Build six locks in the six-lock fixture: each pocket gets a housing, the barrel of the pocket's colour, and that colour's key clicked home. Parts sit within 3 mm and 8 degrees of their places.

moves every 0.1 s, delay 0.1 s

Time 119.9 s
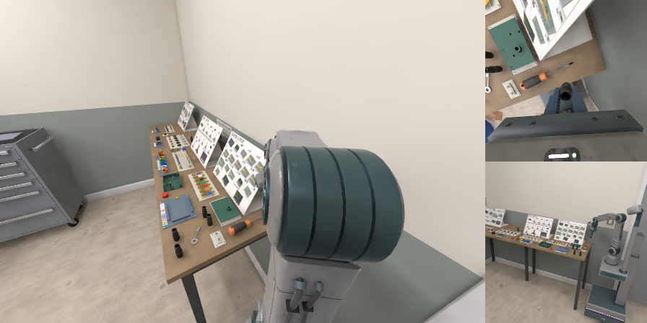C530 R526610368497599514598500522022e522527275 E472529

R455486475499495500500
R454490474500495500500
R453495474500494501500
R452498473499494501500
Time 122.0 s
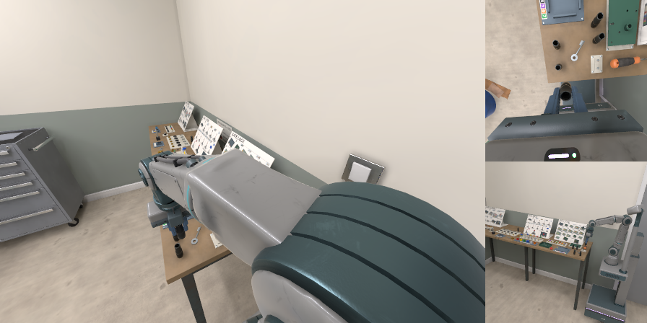C530 R459606331494599512589500546022e521528261 E472529

E550510
E573515
E596519
E618524
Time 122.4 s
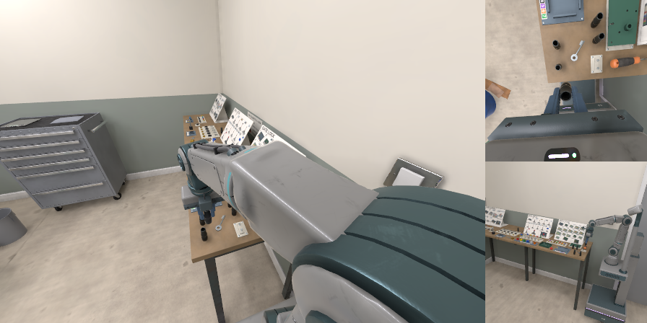C533 R488604340497599513598500520022e530527256 E488532

E637528
E653531
E666533
E675535
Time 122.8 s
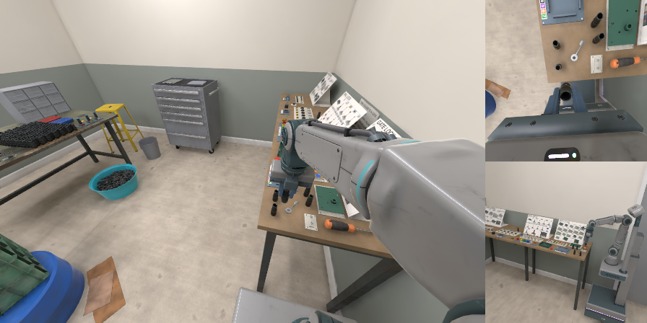C540 R558601328506599512591500459022e542524236 E524540

E681536
E684537
E683537
E677536
